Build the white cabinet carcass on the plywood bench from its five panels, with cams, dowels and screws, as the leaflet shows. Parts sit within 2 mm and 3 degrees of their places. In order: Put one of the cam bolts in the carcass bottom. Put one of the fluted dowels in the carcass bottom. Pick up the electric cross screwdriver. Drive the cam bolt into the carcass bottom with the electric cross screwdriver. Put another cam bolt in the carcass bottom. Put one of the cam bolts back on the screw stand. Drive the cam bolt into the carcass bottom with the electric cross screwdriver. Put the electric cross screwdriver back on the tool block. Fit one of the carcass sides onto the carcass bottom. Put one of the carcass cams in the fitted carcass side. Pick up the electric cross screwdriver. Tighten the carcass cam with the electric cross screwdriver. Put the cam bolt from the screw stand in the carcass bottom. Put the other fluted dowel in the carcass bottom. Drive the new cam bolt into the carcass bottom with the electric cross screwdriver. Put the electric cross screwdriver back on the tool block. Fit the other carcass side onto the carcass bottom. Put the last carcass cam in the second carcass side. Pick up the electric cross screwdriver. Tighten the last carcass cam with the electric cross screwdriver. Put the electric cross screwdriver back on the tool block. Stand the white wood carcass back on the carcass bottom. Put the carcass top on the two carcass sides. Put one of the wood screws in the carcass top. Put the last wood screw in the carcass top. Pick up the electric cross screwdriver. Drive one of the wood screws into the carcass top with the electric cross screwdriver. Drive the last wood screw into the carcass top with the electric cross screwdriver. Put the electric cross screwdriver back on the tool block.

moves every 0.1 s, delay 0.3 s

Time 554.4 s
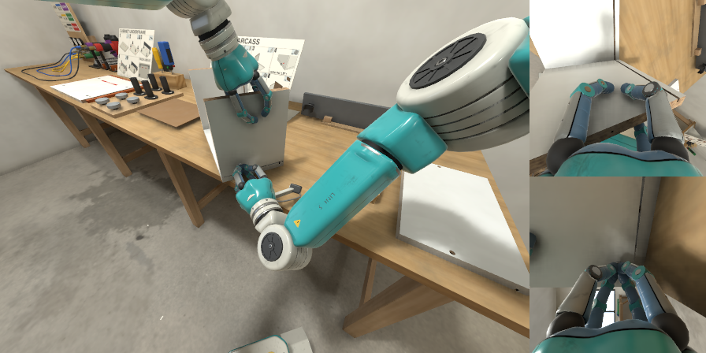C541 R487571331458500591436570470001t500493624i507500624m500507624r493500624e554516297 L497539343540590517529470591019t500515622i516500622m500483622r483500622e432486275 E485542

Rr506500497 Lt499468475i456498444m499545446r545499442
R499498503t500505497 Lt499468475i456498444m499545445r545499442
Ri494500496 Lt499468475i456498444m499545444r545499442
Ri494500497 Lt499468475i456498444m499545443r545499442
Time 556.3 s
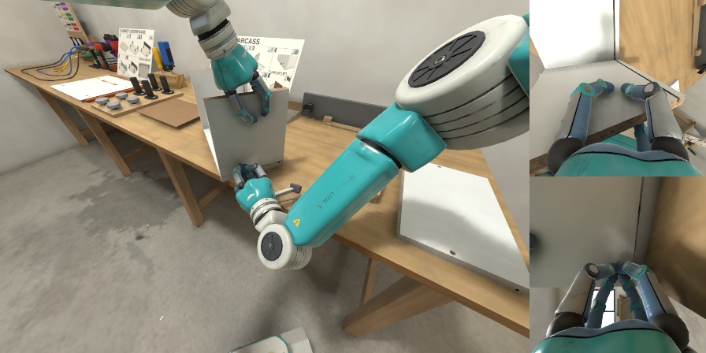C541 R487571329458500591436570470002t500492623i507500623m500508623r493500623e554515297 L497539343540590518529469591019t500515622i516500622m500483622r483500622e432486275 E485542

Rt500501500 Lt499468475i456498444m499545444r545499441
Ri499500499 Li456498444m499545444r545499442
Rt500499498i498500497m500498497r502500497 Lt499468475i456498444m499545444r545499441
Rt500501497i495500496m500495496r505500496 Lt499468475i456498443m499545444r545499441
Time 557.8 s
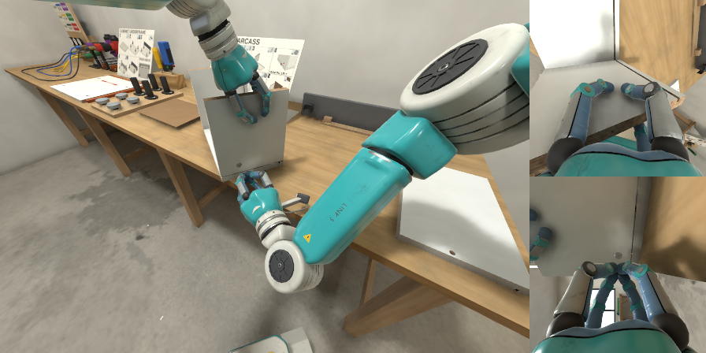C541 R490571323458500591436570470004t500491622i507500623m500508623r493500622e556517297 L497539343540590518529469591019t500515622i516500622m500483622r483500622e432486275 E485542

Lt499469476i456498444m499545444r545498441
Lt499469476i456498444m499545444r545498441
Lt499469476i456498444m499545444r545498441
Lt499469476i456498444m499545444r545498441
Lt499469476i456498444m499545444r545498441
Lt499469476i456498444m499545444r545498441
Lt499469476i456498444m499545444r545498441
Lt499469476i456498444m499545444r545498441
Li456498444m499545444r545498441
Li456498444m499545444r545498441
Lt499469477i456498444m499545444r545498441
Lt499469477i456498444m499545444r545498441
Lt499469477i456498444m499545444r545498441
Lt499469477i456498444m499545444r545498441
Lt499469477i456498444m499545444r545498441
Lt499469477i456498444m499545444r545498441
Lt499469477i456498444m499545444r545498441
Lt499469477i456498444m499545444r545498441
Lt499469477i456498444m499545444r545498441
Lt499469477i456498444m499545444r545498441
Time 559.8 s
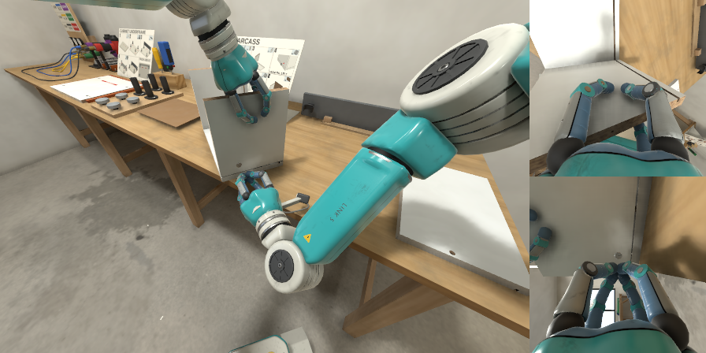C541 R490571323458500591436570470004t500491622i507500623m500508623r493500622e556517297 L497539343540590518529469591019t500515622i516500622m500483622r483500622e432486275 E485542

Lt499469477i456498444m499545444r545498441
Lt499469477i456498444m499545444r545498441
Lt499469477i456498444m499545444r545498441
Lt499469477i456498444m499545444r545498441
Lt499469477i456498444m499545444r545498441
Lt499469477i456498444m499545444r545498441
Lt499469477i456498444m499545444r545498440
Lt499469477i456498444m499545444r545498440
Lt499469477i456498444m499545444r545498440
Lt499469477i457498444m499545444r545498440
Lt499469477i457498444m499545444r545498440
Lt499469477i457498444m499545444r545498440
Lt499469477i457498444m499545444r545498440
Lt499469477i457498444m499545444r545498440
Lt499469477i457498444m499545444r545498440
Lt499469477i457498444m499545444r545498440
Lt499469477i457498444m499545444r545498440
Lt499469477i457498444m499545444r545498440
Lt499470477i457498444m499545444r545498440
Lt499470478i457498444m499545444r545498440
Lt499470478i457498444m499545444r545498440
Lt499470478i457498444m499545444r545498440
Lt499470478i457498444m499545444r545498440
Lt499470478i457498444m499545444r545498440
Lt499470478i457498444m499545444r545498440
R501496498t500501500i498500499m500498499r501500499 Lt499480488i465498470m498536470r537498468
R503490494t500487503i513500503m500512502r487500503 L501496499t500496499i492499497m499508497r508499497
R509482492499503498500t500469503i533500503m500531503r467500503e513495507 L500494499500500500500t500501500i501500500m500499500r499500500
R520476494496508495500t500464500i540500500m500538500r461500500e521493510 L500493499t500502500i503500500m500497500r497500500
R531474500493514493500r470500499 L500493500t500503499i503500499m500497499r497500499
R540475508490520489500t500488498i517500498m500516498 Lt500506499i506500499m500495499r494500499
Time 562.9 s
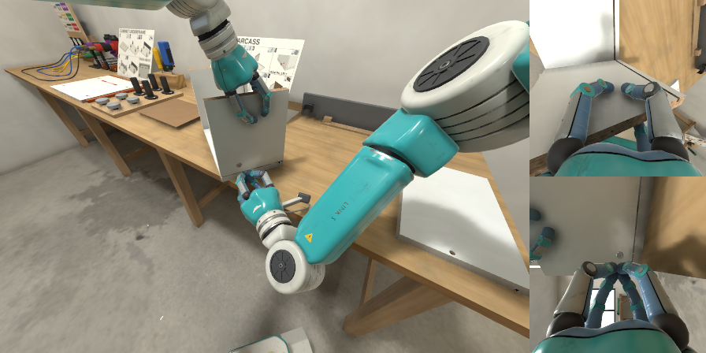C541 R491569322458500591436570470008t500489623i509500623m500510623r491500623e556516298 L497539343540590518529469591019t500516622i516500623m500483622r483500623e432486275 E485542

R546480513487523487500i506500499 Lt500516500i516500500m500485500r485500500
R549484515485522487500r498500499 L500499499i514500500m500485500r485500500
R552486514483521487500e530482509 Lt500510501i510500501m500490501r490500501
R552486511482520488500t500501500e529477509 Lt500503500r496500500
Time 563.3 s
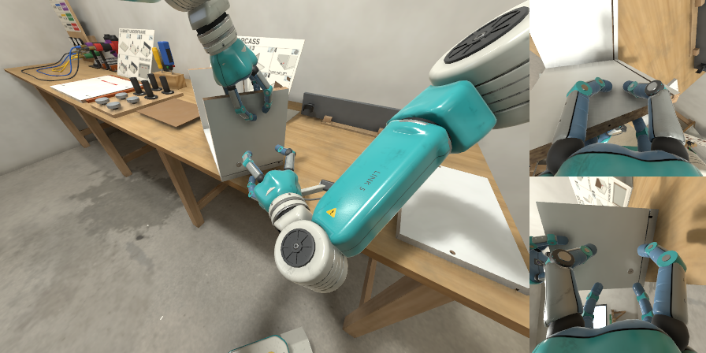C541 R504559323478514596439575475077t500454623i545500624m500545624r455500624e566511303 L497537343540590518529469590028t500520622i520500622m500479622r479500622e432485276 E485542

R553485509481519490500i499500500e532474508 L500498499
R553484508480517492500m500499500r501500500e537473504 L499496499
R553482506478515493500 L497489498
R552479505477512496500 L494475496
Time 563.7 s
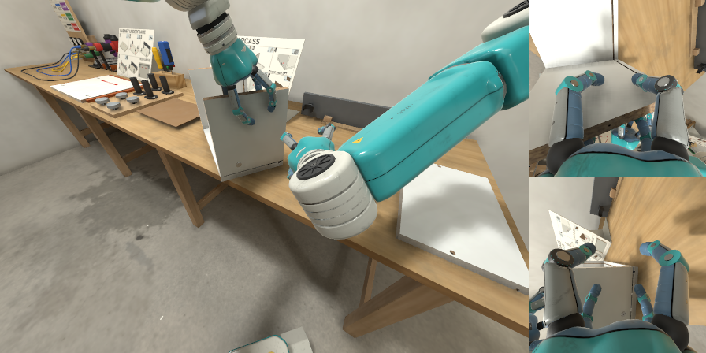C541 R526554329513539591446580474080t500453623i547500624m500546623r453500623e579502307 L497537343540590518529469591055t500534623i533500623m500465623r466500623e432485276 E485542

R551476504477509498500 L488464494
R548472504479506500500 L481457492
R547467504479503502500 L474455491499500499500
R544463504481500504500 L468458490
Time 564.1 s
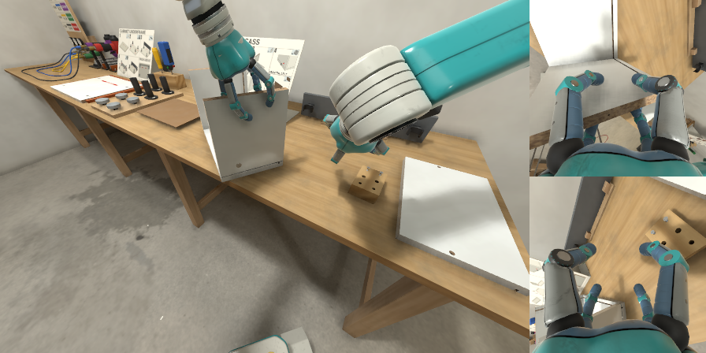C541 R550547332537563569448575460079t500454623i546500624m500546623r454500623e598489308 L495533342540590518529469591055t500534623i534500623m500465623r465500623e429483276 E485542

R541459504484496506500 L464461490
R537455504486492507500 L462463489
R533452504489488507500 L466467490
R528449503491483507500 L474475492
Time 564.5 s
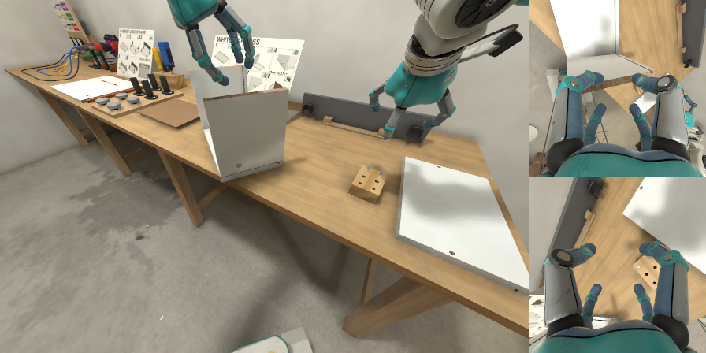C541 R570534334538581545444559441078t500454623i546500624m500546623r454500623e619471299 L484515339540590517529469591055t500534623i534500623m500465623r465500623e416474274 E485542

R523450501494478505500 L484484495
R517453499497474503500 L493491498
R510460498499473501500
R505472498500477499500
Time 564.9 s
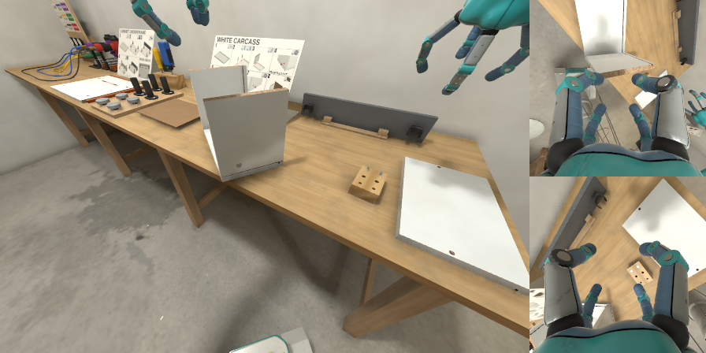C541 R584515336522591534451541423078t500454623i546500624m500546623r454500623e634453281 L470501335540590517529469591055t500534623i534500623m500465623r465500623e404468270 E485542

R502484499500485499500
R501493499500493499500
hold
R500499499
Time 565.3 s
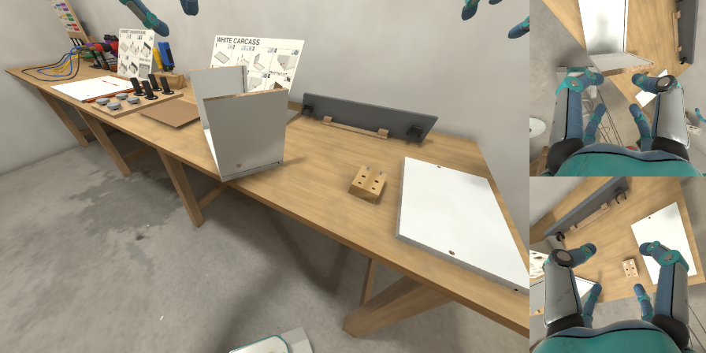C541 R589498335507593537482537409078t500454623i546500624m500546623r454500623e640445268 L468499335540590517529469591055t500534623i534500623m500465623r465500623e403467270 E485542

hold
B500500502
B500500509
B499500521
R499499499 L499499498 B498500534
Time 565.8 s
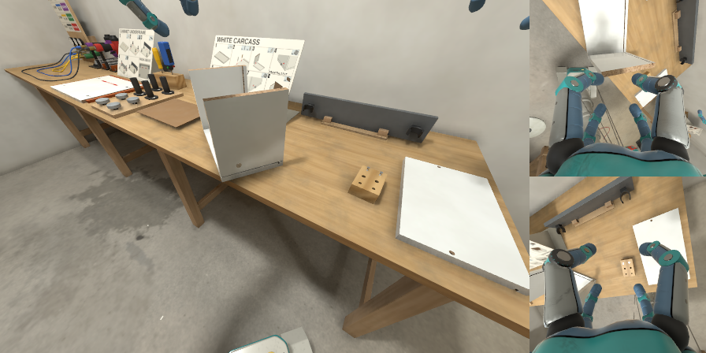C541 R589497335505593537488538408078t500454623i546500624m500546623r454500623e640445267 L468500335540590517529470591055t500534623i534500623m500465623r465500623e403467270 E485542

B498501545
R499499500 B498503554
L499499501 B497504563
R499499501500499500500 L499499500 B497505571
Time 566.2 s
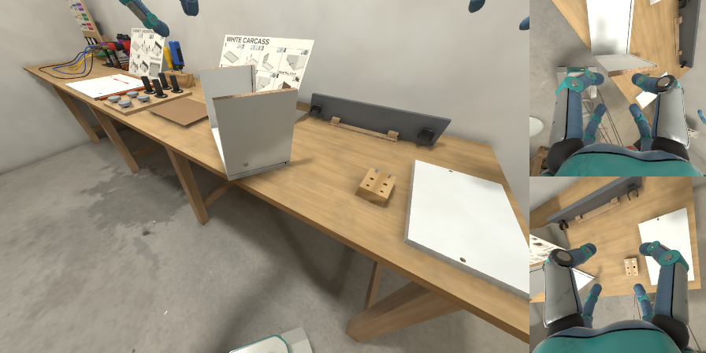C541 R589497335505593537488537408078t500454623i546500624m500546623r454500623e640445267 L468500335540590517529470591055t500534623i534500623m500465623r465500623e403467270 E485542

B497507575
B497510578
B496512579
L499499500 B495514577
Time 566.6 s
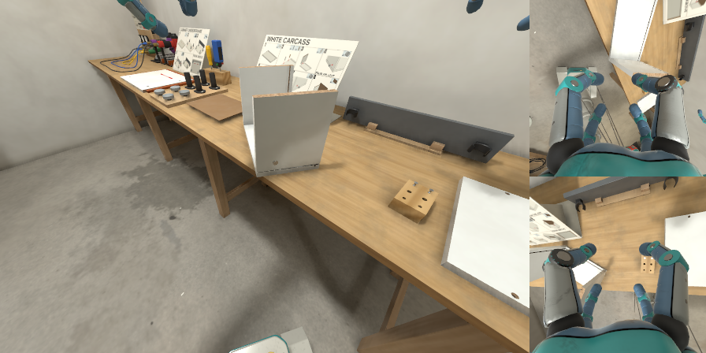C541 R588497336505593537488538408078t500454623i546500624m500546623r454500623e640445268 L468500335540590517529470591055t500534623i534500623m500465623r465500623e402467270 E485542

B495517572
B495520566
B495523558
B494525550
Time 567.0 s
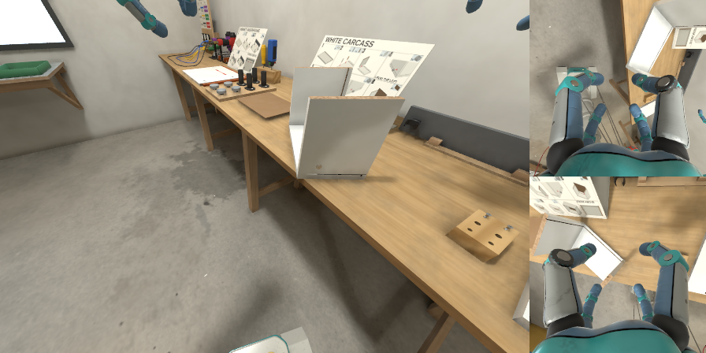C541 R588497336505593537489537408078t500454623i546500624m500546623r454500623e640445267 L468500335540590517529470591055t500534623i534500623m500465623r465500623e402467269 E485542

B494527539
R502498498 L503498498 B495528531
B496530519
R500499499
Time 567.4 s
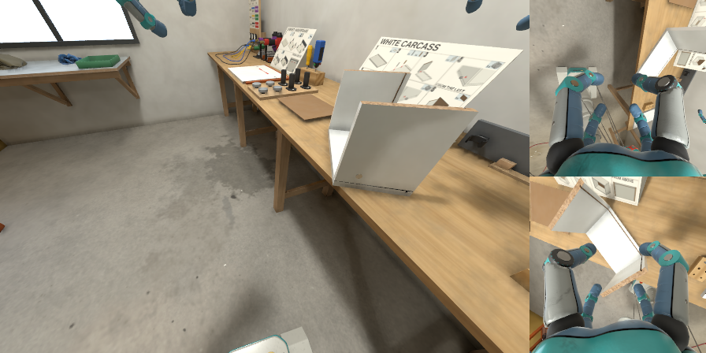C541 R588497336505593537489537408078t500454623i546500624m500546623r454500623e640445267 L467500335540590517529470591055t500534623i534500623m500465623r465500623e402467269 E485542

B499532501
B505532501
R499499500500501500500 B511532490
L499501504 B517532479
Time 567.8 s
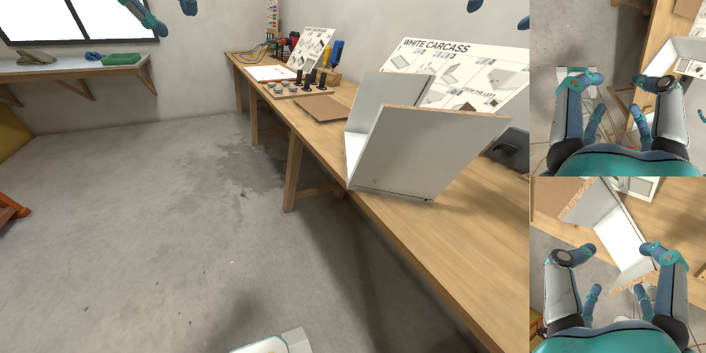C542 R588497335505593537489537408078t500454623i546500624m500546623r454500623e640445267 L468500335540590517529470591055t500534623i534500623m500465623r465500623e403467269 E485542

B523531476
B529530475
R500498499 B534530473
B539529472
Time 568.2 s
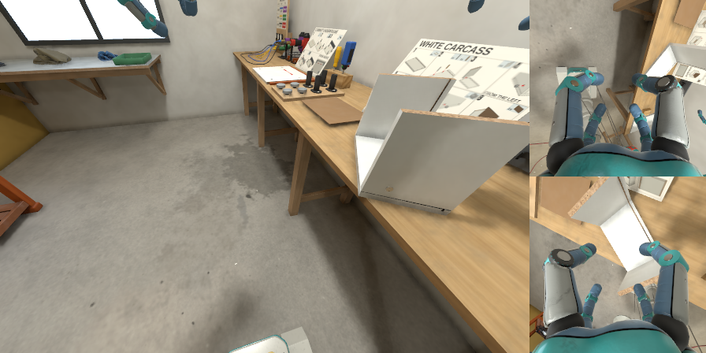C541 R589497335505593537488538408078t500454623i546500624m500546623r454500623e640445267 L468500335540590517529470591055t500534623i534500623m500465623r465500623e403467269 E485542

L500500501 B544528470
B548527468
B552525467
B556524466
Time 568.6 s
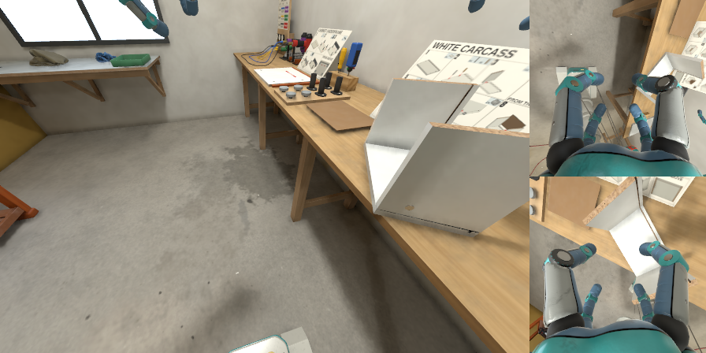C541 R589497335505593537488538408078t500454623i546500624m500546623r454500623e640445267 L468499335540590517529469591055t500534623i534500623m500465623r465500623e403467270 E485542

B559522466
R501499499 B563520466
B566519465
L501499500 B568517465
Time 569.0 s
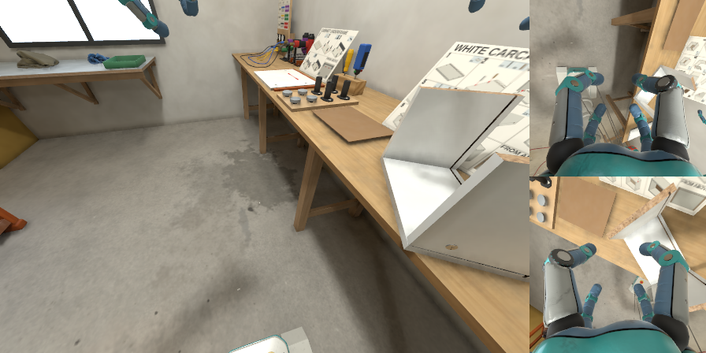C541 R589497335505593537488538408078t500454623i546500624m500546623r454500623e640445267 L468500335540590517529469591055t500534623i534500623m500465623r465500623e403467270 E485542

B570515465
B570513465
B572511464
B573509464
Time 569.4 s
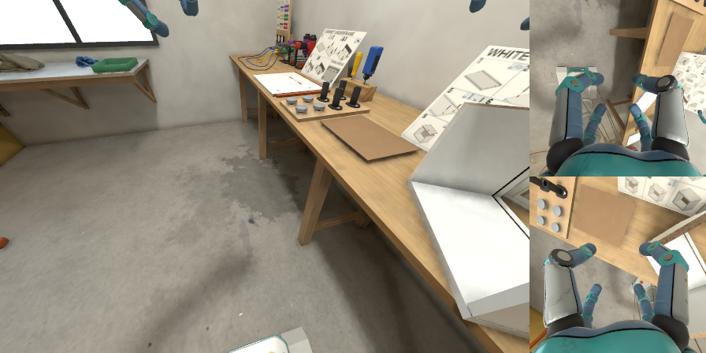C541 R589497335505593537488538408078t500454623i546500624m500546623r454500623e640445267 L468500335540590517529469591055t500534623i534500623m500465623r465500623e403467270 E485542

B573507464
B573505465
B573503465
B573502468
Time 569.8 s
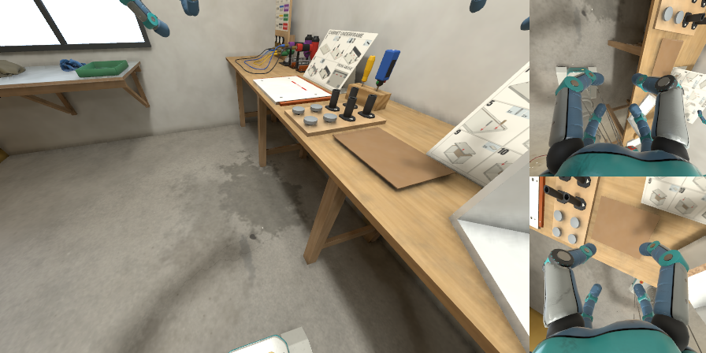C541 R589497335505593537488538408078t500454623i546500624m500546623r454500623e640445266 L468500335540590517529470591055t500534623i534500623m500465623r465500623e403467270 E485542

R501499500 B572500472
B570499475
B568498479
B566497483
